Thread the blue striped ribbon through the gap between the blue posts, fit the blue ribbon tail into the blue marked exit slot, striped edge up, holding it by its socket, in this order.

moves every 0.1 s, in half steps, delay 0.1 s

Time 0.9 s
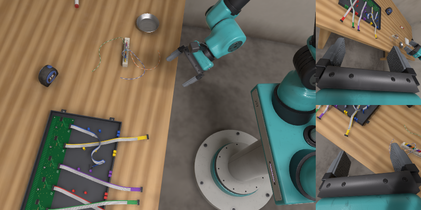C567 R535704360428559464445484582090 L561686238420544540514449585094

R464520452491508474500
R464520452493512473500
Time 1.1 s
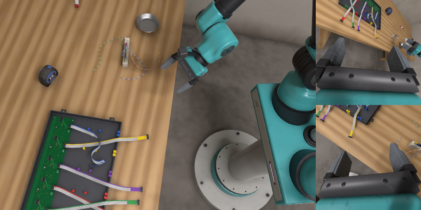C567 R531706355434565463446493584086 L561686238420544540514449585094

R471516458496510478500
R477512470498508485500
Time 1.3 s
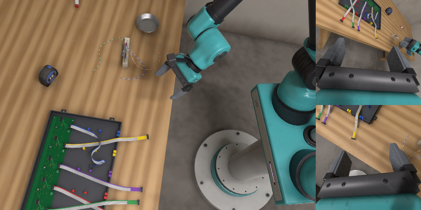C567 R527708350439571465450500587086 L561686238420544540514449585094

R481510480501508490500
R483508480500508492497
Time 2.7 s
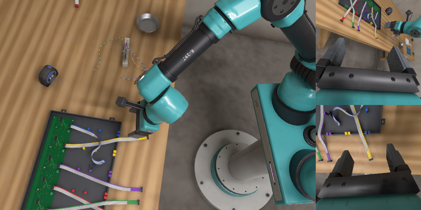C567 R502721321454589503504499600074 L561686238420544540514449585094

R461518455510532503496
R461518455509532505500
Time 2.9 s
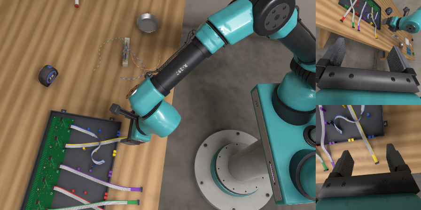C567 R498723316455588512516495599070 L561686238420544540514449585094

R461516455509532505500
R462516453507530506500
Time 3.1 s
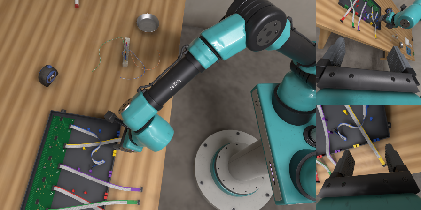C567 R493725311456587520528492596070 L561686238420544540514449585094

R461518455505530510496
R459518455505530512500
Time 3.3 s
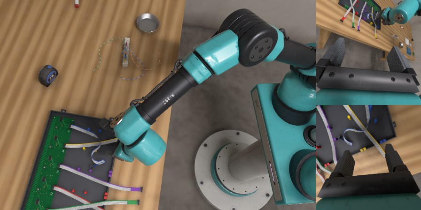C567 R489726306456586527539491591066 L561686238420544540514449585094

R459518455503530511500
R459518455500530515500
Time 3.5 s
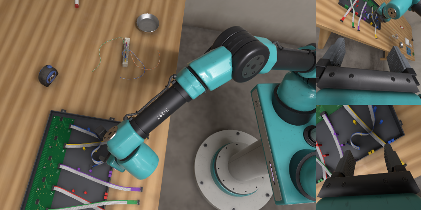C567 R484728301456583534551491586066 L561686238420544540514449585094

R460518453497530516496
R460516453497528518500
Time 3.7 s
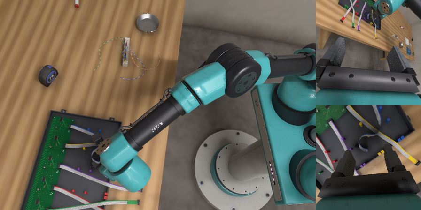C567 R480730296456581539561495579062 L561686238420544540514449585094

R461516455496526520500
R471512464495520515500
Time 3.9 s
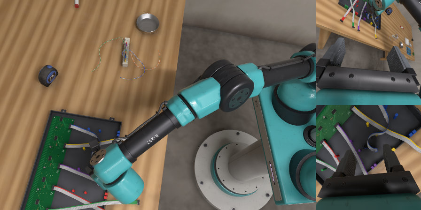C567 R475732291455579543569500572062 L561686238420544540514449585094

R480510475497514512500
R489506486498508508500
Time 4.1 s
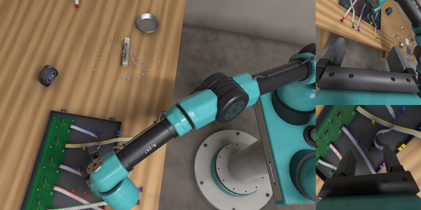C567 R472733287455577545574505567062 L561686238420544540514449585094

hold
hold
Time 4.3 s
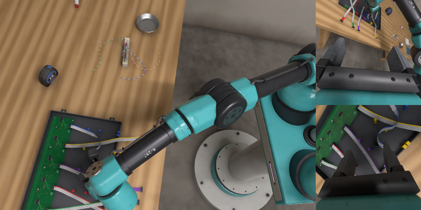C567 R472734286454576545576507565062 L561686238420544540514449585094

hold
R493506508496504499493
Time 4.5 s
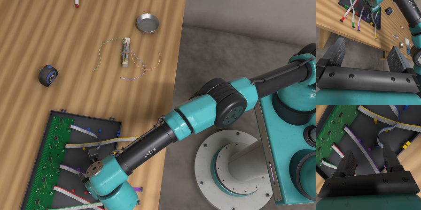C567 R472734286454576545575507565062 L561686238420544540514449585094

R489516517495508496500
R487520521493508494493
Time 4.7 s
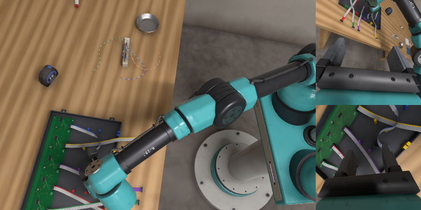C567 R471734287455577545577508563055 L561686238420544540514449585094

R491520518493506494500
R490520520493508496493
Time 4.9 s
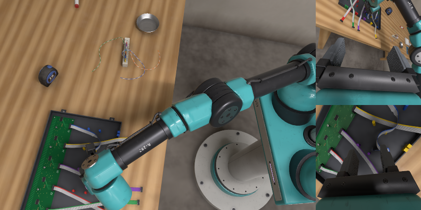C567 R469737290459580544579507561049 L561686238420544540514449585094

R488520519493508496500
R488518519493508496493
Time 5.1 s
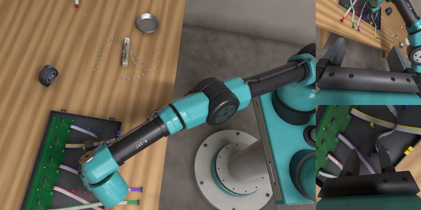C567 R468739292461581543581508558042 L561686238420544540514449585094

R490518520495508496500
R491520516497506497493
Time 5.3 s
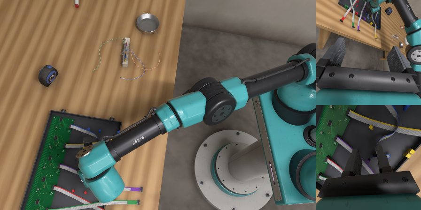C567 R467741294464583542583508556035 L561686238420544540514449585094

R495520511497504497500
R496520507499502498493
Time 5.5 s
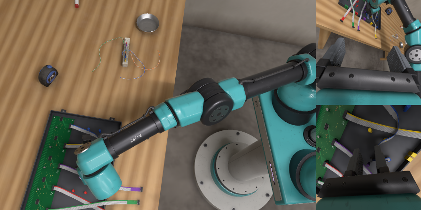C567 R466743296466584542584507554028 L561686238420544540514449585094

R496520505
R499520502500500500492
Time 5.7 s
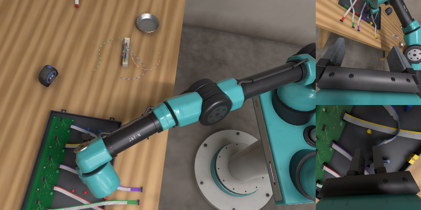C567 R466745296467584542584507553021 L561686238420544540514449585094

R500514500
hold
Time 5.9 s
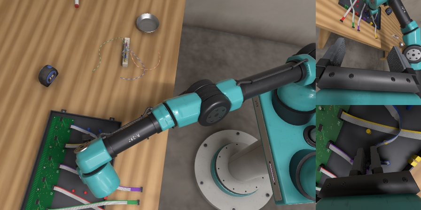C567 R466747296467584542584507553013 L561686238420544540514449585094

hold
R500502500500500500495
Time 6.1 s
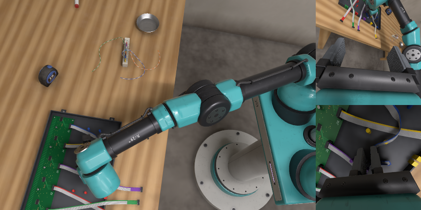C567 R466748296467584542584507553013 L561686238420544540514449585094

hold
R500504500500500500497
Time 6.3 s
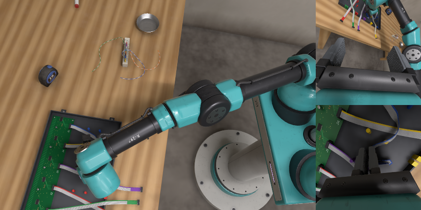C567 R466748296467584542584507553007 L561686238420544540514449585094

hold
hold
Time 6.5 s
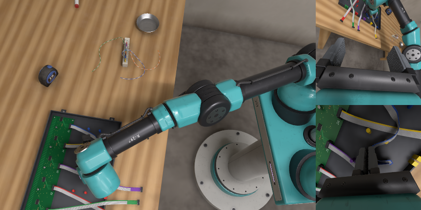C567 R466748296467584542584507553005 L561686238420544540514449585094

hold
R501494498501494502500
R501484496503488503500
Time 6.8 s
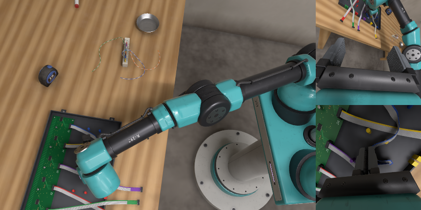C567 R466748296466584542584507554005 L561686238420544540514449585094

R500474494507480506500
R500472494508474509500
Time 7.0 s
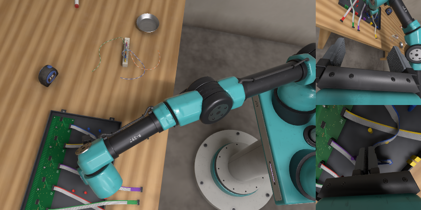C567 R466746296462583541581507559005 L561686238420544540514449585094

R502474492508472509500
R503480490508470509500
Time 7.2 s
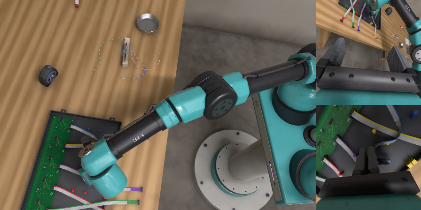C567 R466742295455580539574508567005 L561686238420544540514449585094

R503484490505468510500
R503486490505468510500
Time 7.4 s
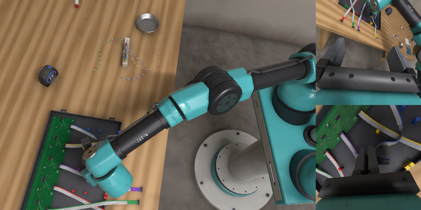C567 R466740294448577536565509576005 L561686238420544540514449585094

R503488490505468510500
R505488491505466512500
